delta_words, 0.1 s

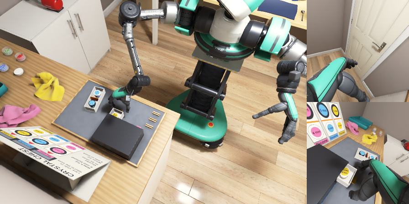R -167 911 531, -6 97 -25, -93 3 36, 65, tips 15 6 124, 23 87 125, 6 87 125, -10 40 66, -22 39 59. L 408 682 314, -63 65 -42, -66 -17 73, 96, tips 15 12 123, 21 -106 124, 4 -106 125, -13 -107 122, -28 -104 102. Base. Camera 976, 0 85 53, 100 0 0

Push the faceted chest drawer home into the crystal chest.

R right 16 away 4 tipnear 4 ccw 1 open 1t500499500i500500500m500500500r500500500l500501500 L right 0 B500500500
